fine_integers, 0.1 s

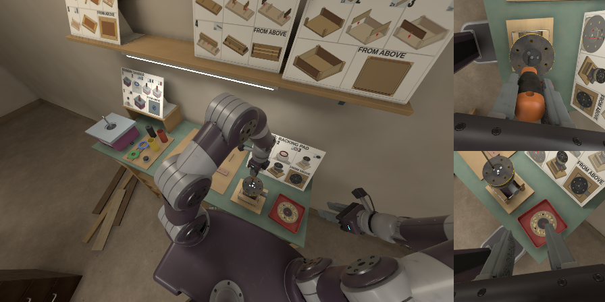R 324 -245 380, 33 47 -82, 82 -58 -1, 44. L 400 57 334, 1 0 -100, 96 -28 1, 33. Base. Camera 10 30 975, 55 25 -80, 42 -91 0
32426,-24472,38043,-24477,-12608,-7656,4390,39976,5749,33367,25080,18877,90,3265,0,0,0

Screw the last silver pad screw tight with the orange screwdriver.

32386,-24468,38051,-24479,-12613,-7667,4390,39913,5464,33493,19350,24651,79,37,-1,-18,0
